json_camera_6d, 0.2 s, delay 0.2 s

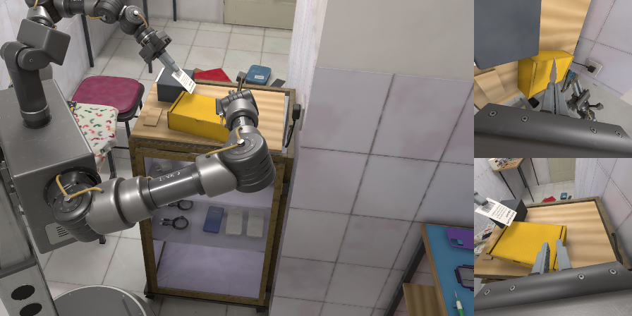R -13 -164 1466, -7 -13 99, 100 -3 6, 14. L -208 -296 1567, 66 75 12, 64 -47 -60, 0. Base. Camera 1970, 5 -75 -66
{"right": {"position": [-0.013, -0.164, 1.466], "rotation": [-0.024, -0.991, -0.132, 0.997, -0.033, 0.065], "gripper": 0.014}, "left": {"position": [-0.208, -0.296, 1.567], "rotation": [0.396, -0.472, 0.788, 0.644, -0.470, -0.604], "gripper": 0.000}, "base": [0.000, 0.000, 0.000]}

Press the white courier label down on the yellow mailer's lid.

{"right": {"position": [-0.029, -0.195, 1.469], "rotation": [-0.143, -0.990, 0.010, 0.965, -0.138, 0.224], "gripper": 0.014}, "left": {"position": [-0.130, -0.245, 1.521], "rotation": [0.453, -0.446, 0.772, 0.631, -0.452, -0.631], "gripper": 0.000}, "base": [0.000, 0.000, 0.000]}
